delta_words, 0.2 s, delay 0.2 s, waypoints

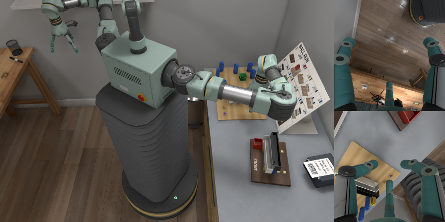R 350 1017 861, -14 98 -15, -97 -17 -15, 54, tips 0 -35 147, 30 18 147, -30 17 147. L -641 890 1268, 0 100 0, 81 0 -58, 142, tips 0 82 147, 71 -41 147, -71 -41 147. Base. Camera 1170, -5 77 64, 100 7 0

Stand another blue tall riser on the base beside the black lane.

R left 20 down 8 away 68 tipnear 1 ccw 6 tipleft 5 open 1t500499500i499500500m500500500 L right 0 tipaway 0 B500501501
